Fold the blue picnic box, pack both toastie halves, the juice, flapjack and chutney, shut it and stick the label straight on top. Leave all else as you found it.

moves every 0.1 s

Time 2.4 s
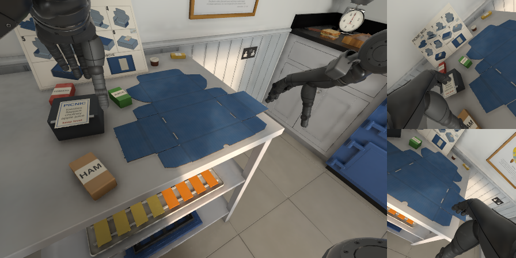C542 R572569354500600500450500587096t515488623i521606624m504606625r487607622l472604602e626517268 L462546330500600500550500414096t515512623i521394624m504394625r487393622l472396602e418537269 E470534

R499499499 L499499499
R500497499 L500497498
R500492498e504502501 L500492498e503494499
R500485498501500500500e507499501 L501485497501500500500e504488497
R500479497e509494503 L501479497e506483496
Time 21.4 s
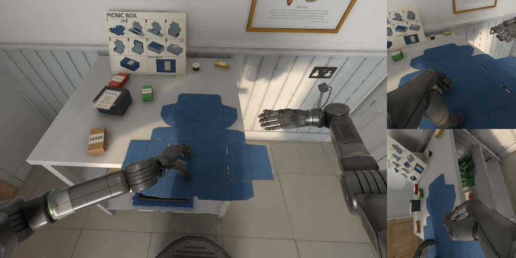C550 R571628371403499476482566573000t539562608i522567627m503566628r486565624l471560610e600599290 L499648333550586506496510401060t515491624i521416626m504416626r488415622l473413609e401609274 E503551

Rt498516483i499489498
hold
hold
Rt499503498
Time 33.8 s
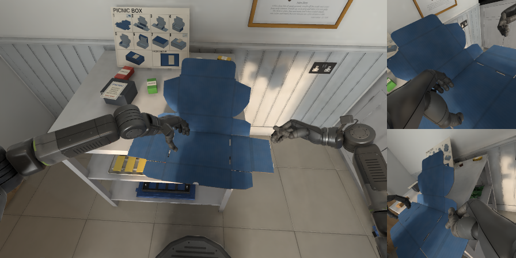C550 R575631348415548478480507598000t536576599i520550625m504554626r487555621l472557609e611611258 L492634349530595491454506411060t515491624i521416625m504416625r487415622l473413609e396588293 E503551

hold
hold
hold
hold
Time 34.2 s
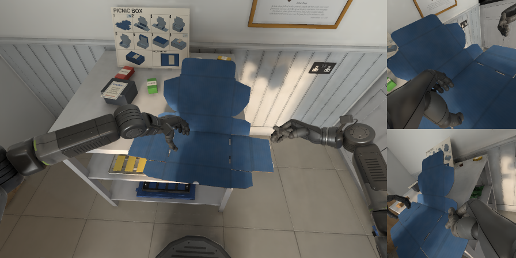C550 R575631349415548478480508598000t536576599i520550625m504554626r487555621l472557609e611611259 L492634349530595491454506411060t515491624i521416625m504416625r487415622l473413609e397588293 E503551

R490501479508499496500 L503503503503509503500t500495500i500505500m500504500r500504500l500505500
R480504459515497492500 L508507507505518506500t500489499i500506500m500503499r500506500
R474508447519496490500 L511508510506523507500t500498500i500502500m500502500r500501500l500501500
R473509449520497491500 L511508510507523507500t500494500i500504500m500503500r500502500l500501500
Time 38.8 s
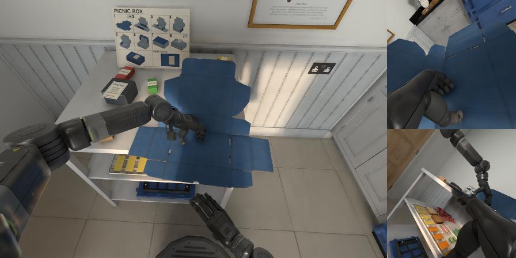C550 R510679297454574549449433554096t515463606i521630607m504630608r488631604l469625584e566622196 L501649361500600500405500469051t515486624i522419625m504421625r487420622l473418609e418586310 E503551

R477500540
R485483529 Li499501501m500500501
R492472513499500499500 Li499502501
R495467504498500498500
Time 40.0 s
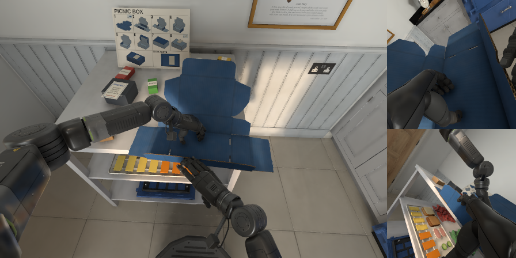C550 R503652315463584539442446561096t515463606i521630607m504630608r488630605l470624585e563629211 L501649361500600500405500469050t514486624i521421625m504420625r487420622l473418609e418586310 E503551

R508495529491500492500l499505493e501511539
R507501526492500493500l500501498e505509537 Li500499500
R505505519493501495500r496501500l501498502e506506528
R503506512495501496500r496501500e505503518
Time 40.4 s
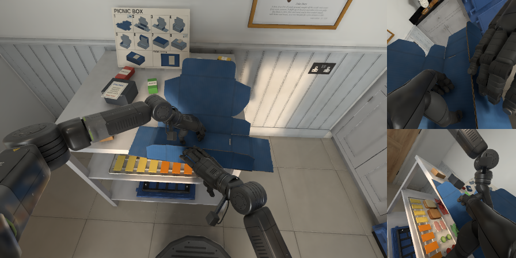C550 R506651324471590532438457566096t515463606i521630607m504630608r490631604l469626582e564632224 L501649361500600500405500469050t515486624i521421625m504421625r487420622l473418609e418586310 E503551

R502505507r495501500l500499502e502501509
R502503503498500499500l501499502e500500504
Rl500500501
Rr496499501
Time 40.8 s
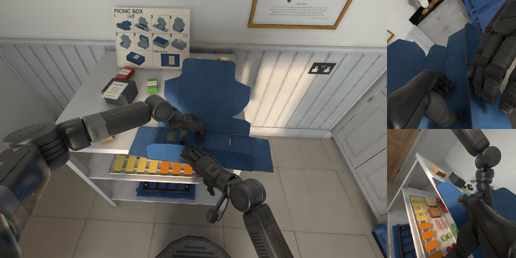C550 R506651325473591530437460566096t515463606i521630607m504630608r489632604l469625584e565632226 L501649361500600501405500469050t515486624i521421625m504420625r487420622l473418609e418586310 E503551

Rr496499501 Lm499500500
R501502501r495499501
R500501498500500501500e504499496 Lt500497500
R499500492502501504500e513497490
R498500482505501506500e526494480 Lt501498500
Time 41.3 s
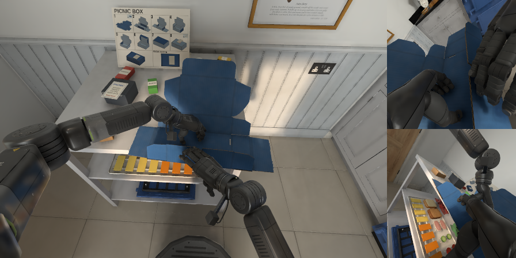C550 R505651323471590532438457565096t515463606i521630607m504630608r487631605l470624584e568632225 L501649361500600500405500469050t515485624i521421625m504420625r487420622l473418609e418586310 E503551

R499499470507500507500e533490471
R506494458505500505500e531485461 Li500500501
R511490457r499500500e523483459
R509492473r501500499e512488473 Lm500500501
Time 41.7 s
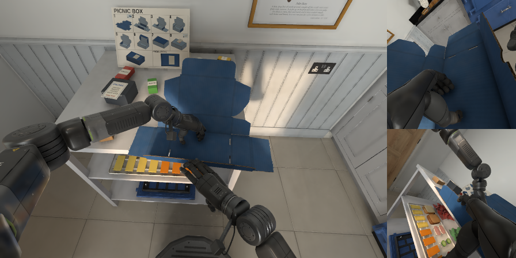C550 R506649311466586538441449562096t515463606i521630607m504630608r484630605l470624584e579627211 L501649361500600500405500469050t515486624i521421625m503421625r487420622l473418609e418586309 E503551

R504498491r503500499e504495491
Re500499500 Lm501500500
R500501502
Li500499500
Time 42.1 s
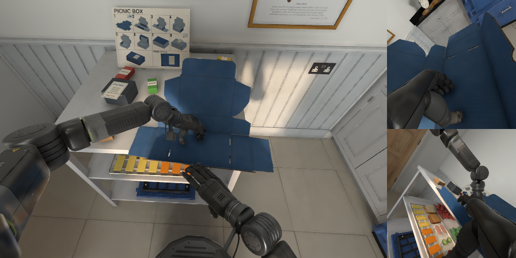C550 R508648306466586538441449563096t515463606i521630607m504630608r487630604l470624584e580625209 L501649361501600501405501469050t515486624i521421626m504420625r487420622l473418609e418586309 E503551

hold
R506497502498501502500t500504504i500495504m500496504r501497504l501496505
R525486503495505507500t500510508i500489508m500490508r501491508l502491509 Li500499500
R544477504491509511500t500512509i500487510m500487510r500489510l502489511
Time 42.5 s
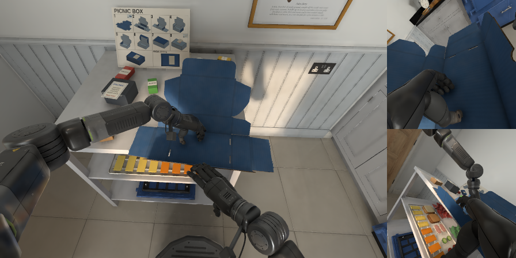C550 R511646306463586536445449565096t515467610i521625611m504626612r488627608l471620589e583625208 L501649361501600501405501469050t515486624i521421626m504420625r487420622l473418609e418586309 E503551

R556477508490512513500t500510507i500489509m500487509r500487509l501490509e531485491 Li500499500
R558483511489512513500t500507504i500489507m500488508r500487508l500490508e532484494
R559489515489512514500t500504502i500487507m500488506r500487507l500489507
R558493518490512514500t500504502i500487506m500488504r500489505l500491506 Lm499501500
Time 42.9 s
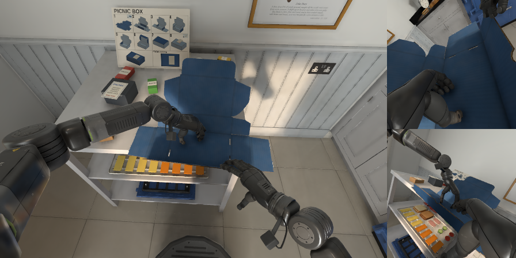C550 R536638311452582530468452582096t515479618i521608623m504608624r488608620l472604602e596618206 L501649361500600501405500469050t515486624i521421625m504420625r487420622l473418609e417586309 E503551

R558498520490513513500t500505503i500489504m500488502r500489502l501491505
R555501520490512512500t500507504i500491501m500490500r500489501e528483504 Li500498500
R550502519491511511500t500508504i500490500m500488500r500488500l500495503e523485506
R538504516492509509500t500510504i500491500m500495500r500495500l500493503e516491506
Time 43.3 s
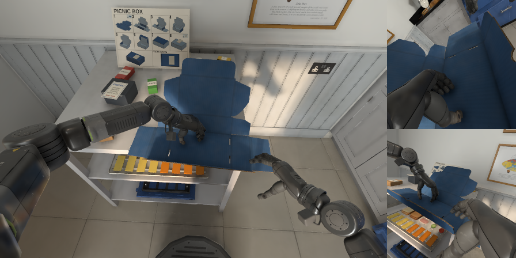C550 R554638317444578528487458590094t515486622i521595625m504595625r488596622l472597606e608611208 L501649361500600501405500469050t515486624i521421625m503421625r487420622l473418609e417586309 E503551

R515507514495506506500t500511502i500495500m500494500r500496500l500497501e501503507
R494510513497503504500t500509501i500497500m500497500r500497500l500497501
R478510514498501502500t500509500 Lm501500500
R477507519498500501500t500505500r500498500
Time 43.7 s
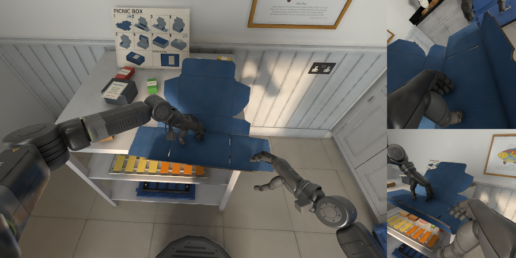C550 R554641322440575527495463593075t515500624i521589625m504590625r488591622l473589609e606614212 L501649361500600501405500469050t515486624i521421625m504421625r487420622l473418609e417586309 E503551

R487499529496500502500t500505500
R498493538494499503500i500498500m500499500
R501490543492499504500t500501500i501500500m499500500 Lt500497501m500499501
R496490542491499503500t500501500i500501500m499500500
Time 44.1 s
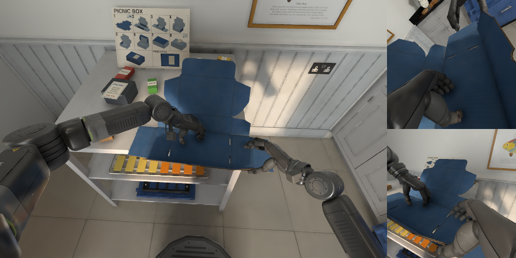C550 R552639336436575519495471596072t515502624i521589625m504589625r488590622l473589609e603620227 L501649361500600500405500469050t515486625i521421625m504421625r487420622l473418609e417586309 E503551

R486492537490499503500i500501500m500501500
R477494531490499502500t500503500m501500500 Li500498500
R467497523491500501500
R461499515493500501500t501503500
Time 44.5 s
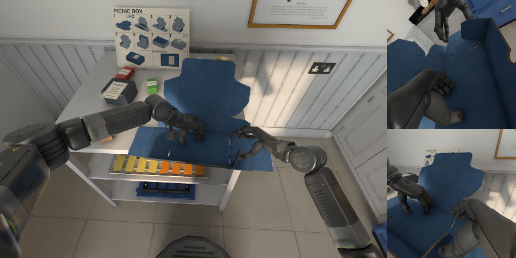C550 R544637346434575510495482598071t514503624i521589625m504590625r488590622l473589609e599623245 L501649361500600500405500469051t515486625i521419625m504422625r487420622l473418609e417586309 E503551

R458503504496500504500t501503500 Lt500497499i499500500m499498500
R467504499498500506500 Lm499497500
R490501500499500501500
R514497504500501496500t502500500e505497502 Li500501501
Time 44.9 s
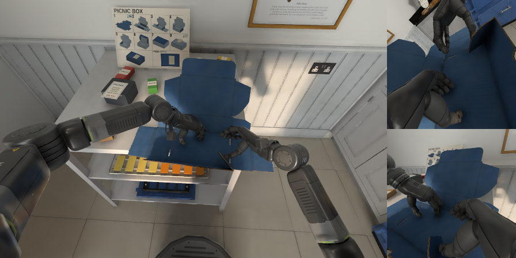C550 R533637347432573507495486599068t515506624i521589625m504589625r488590622l473589609e592626248 L501649361500600500405500469051t515486624i521418625m504421625r487420622l473418609e418586309 E503551

R531496502500501493500e516493499 Lm500498501
R538497498500501494500e522491493 Li500502501
R542497494500501494500t500499500e526488489 Lt499496500i500502500
R543497497500501493500t499499500 Li500502500
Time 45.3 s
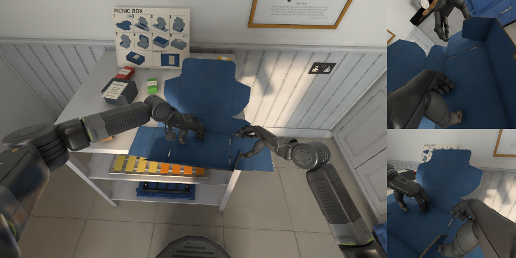C550 R546636346438578508495486599069t516506624i521589625m504589625r488590622l473589609e599623246 L501649361501600501405501469052t515486624i521419626m504420625r487420622l473418609e417586309 E503551

R545497509498501490500
R544498523496501488500t499499500 Li500503500
R538501532497501488500 Lm501500500
R529508535498501490500
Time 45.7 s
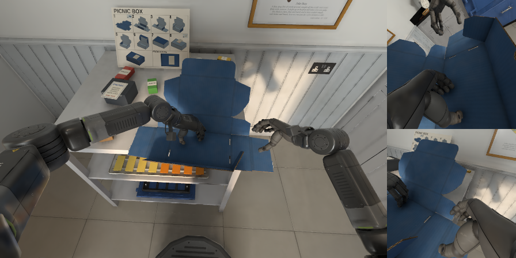C550 R564637354451587506495490599070t515505624i521589625m504589625r488590622l473589609e607617252 L501649361501600501405501469052t515487624i521420626m504420625r487420622l473418609e417587309 E503551

R521514536499501492500 Lt499495500
R515516537500501494500 Li500503499
R513517537500501494500
R509516535500501495500 Lt499494500m499500500
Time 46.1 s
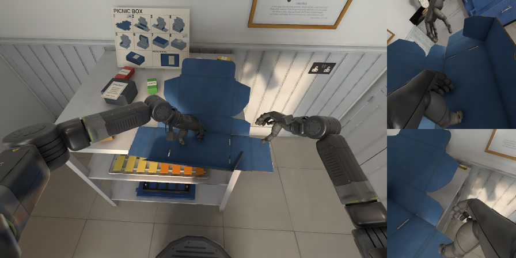C550 R571644369458591505495492600070t515505624i521589625m504589625r488590622l473589609e605614264 L501649361500600500405500469051t515487624i521422625m505420625r487420622l473418609e417586309 E503551

R501513529500500496500
R489510520501500497500 Lt499494501i500499501
R475505509 Li500498501
R468501496501501500500 Lm500501501
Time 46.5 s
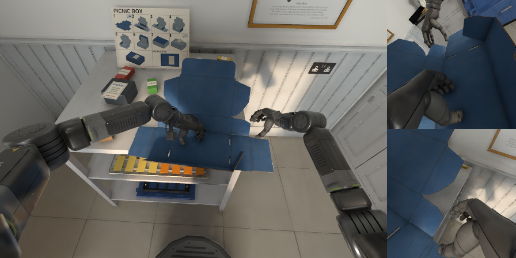C550 R566647375461592506495491599070t515505624i521589625m504589625r488590622l473589609e600614272 L501649361500600500405500469050t515486625i521422625m504420625r487420622l473418609e417586309 E503551

R476495480500500503500 Lt499494500
R487491467499500506500 Li500498500
R491487463499499509500 Li500498500
R486486466500499510500 Lt498494499i500498500
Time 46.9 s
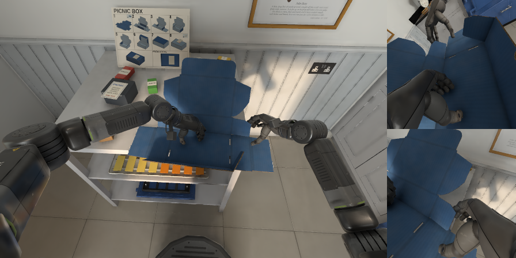C550 R560643363453588506495491599070t515505624i521591625m504589625r488590622l473589609e601618263 L501649361500600500405500469051t515486625i521421626m504420626r487420622l473418609e417586309 E503551

R478487474500500510500
R470490482499502510500i500498500 Lm500501500
R462493492499504509500
R459498499500507506500
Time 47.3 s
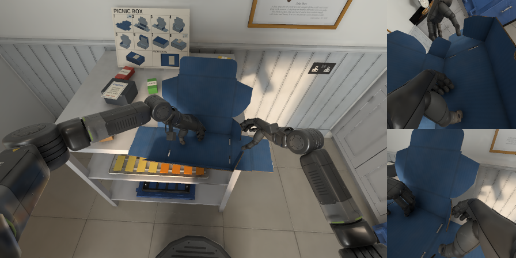C550 R548639357443582507500491600069t515505624i520589625m504589625r488590622l473589609e598621257 L501649361500600500405500469051t515486625i521421625m504420625r487420622l473418609e417586309 E503551

R459504505500513503500i501499500 Lm500502500
R461509510499518500500
R463512513499522498500
R468512513499521498500e451513501
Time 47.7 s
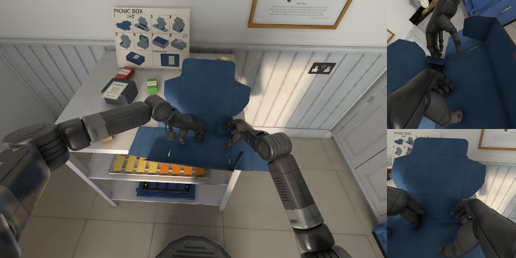C550 R533643360446582521525492597069t515505624i521588625m504589625r488590622l473590609e580629256 L501649361500600500405500469051t515486625i521420625m504420625r487420622l473418609e417586309 E503551

R481508508500514498500i501501500e473506501 Lt498494499
Lt498494499
R500500502
hold
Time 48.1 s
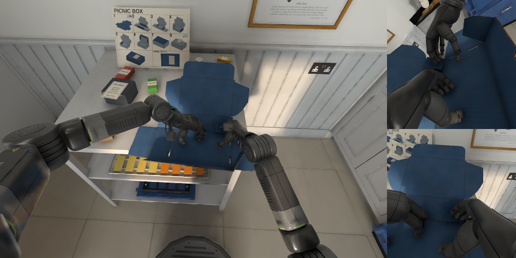C550 R530644362449582525533491594069t515505624i522588625m504589625r488590622l473590609e573630256 L501649361501600501405501469051t515486624i521420625m504420625r487420622l473418609e417586309 E503551

Ri500502500
Ri499502501
hold
Li499500500m501502500
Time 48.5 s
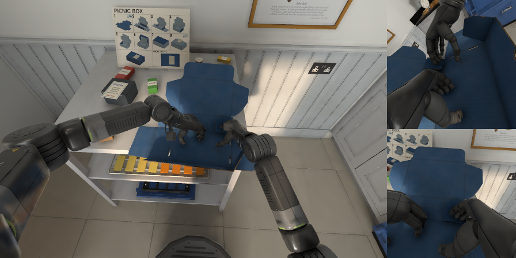C550 R530644362449582525533491594070t515505624i521590626m504589625r488590622l473590609e573630256 L501649361501600500405501469051t515486624i521420625m504420625r487420622l473418609e417586309 E503551

Lt498494500
hold
Ri500500499 Li500501500
hold
Re505499501
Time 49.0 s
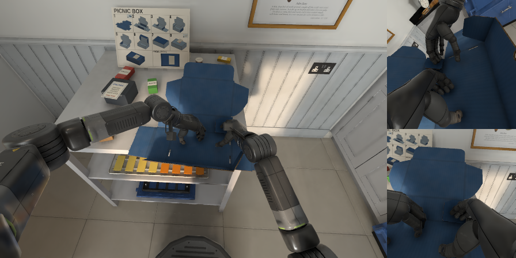C550 R530644362449582525533491594070t515505624i521590625m504589625r488590622l473590609e573630256 L501649361500600500405500469050t515486624i521420625m505422625r487420622l473418609e417586309 E503551

R504499499500497501500
R516494494500488502500 Lm499500501
R528490490500480502500
R537488489500478502500 Li500502500
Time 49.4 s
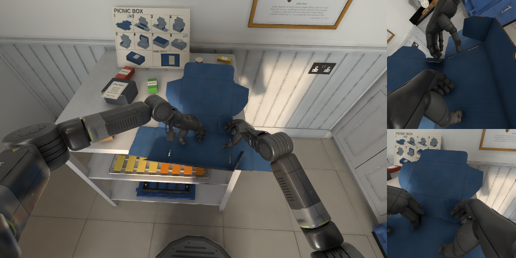C550 R537641359444581516516491598070t515505624i521590625m504589625r488590622l473590609e586627257 L501649361500600500405500469050t515486624i521420625m504422625r487420622l473418609e418586309 E503551

R539489491500480502500 Lt499495500
R541492494500486501500 Lm499499500
R543495496500491500500 Li501501500
R542496495500494498500 Lt499494500m499498500
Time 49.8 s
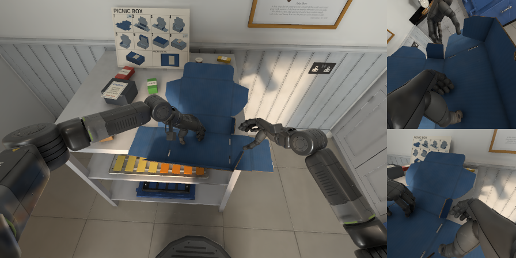C550 R553638356442581506498491600070t515505624i521590625m504589625r488590622l473590609e605617256 L501649361500600500405500469050t515486624i521421625m504422625r487420622l473418609e417586309 E503551

R542494490500495497500 Lm500498501
R542489479500498494500 Lm500498501
R537487473500500492500 Lm500498501
R522490481 Lm500497501
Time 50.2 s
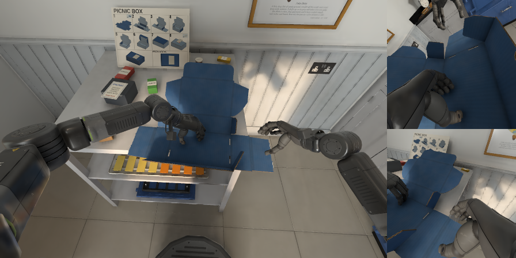C550 R569635348449586505495491599070t515505624i521590625m504589625r488590622l473590609e617609249 L501649361500600500405500469050t515486625i521421625m504422625r487420622l473418609e417586309 E503551

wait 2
R499500502
Lm501497501
hold
Lm501496501
R499500500
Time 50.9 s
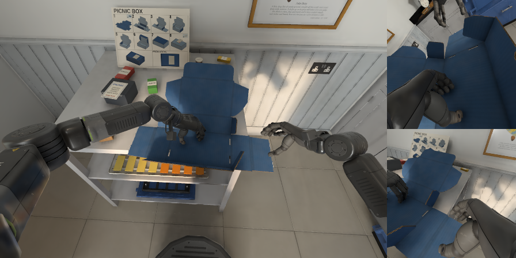C550 R570634347449586505495491599070t515505624i521590625m504589625r488590622l473590609e619608247 L501649361500600500405500469050t515486625i521421625m504421625r487420622l473418609e417586309 E503551

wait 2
Lt498494499
Li499502500
Rt500502500i500498500m500499500r500499500l499500500 Lt498495500i499501501m500495501r500499500l500499500
R486493505499500496500t500506500i500494500m500493500r500494500l500496500 L498498498t498501500i499494500m500489500r500494500l500493500e497496501
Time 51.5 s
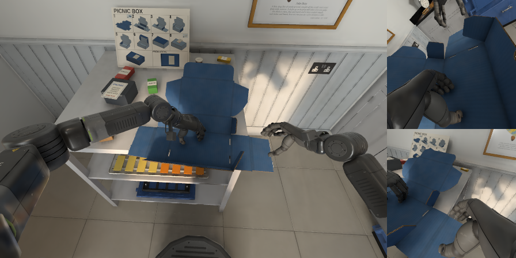C550 R570634347449586505495491599069t515505624i521589625m504589625r488590622l473589609e619608247 L501649361500600501405501469050t515486624i521421625m504421625r487420622l473418609e417586309 E503551

R467483510498502491500m500495500r500490500l500496500 L498482499t498506500i499489500m499484500r500490500l500491499e494488503
R450480511497503487500t500506500i500494500m500495500r500495500l500499499 L490471498499497497500t500510500i500488500m499485499
R443485507497503486500t500505500i500495500m500495500r500496500 L478468496498492493500t501509500i500495500m500498500l500497499
R441493502497503486500t500507500m500498500r500498500l499499498 L464477491497487488500t502505500i501500500m500504500
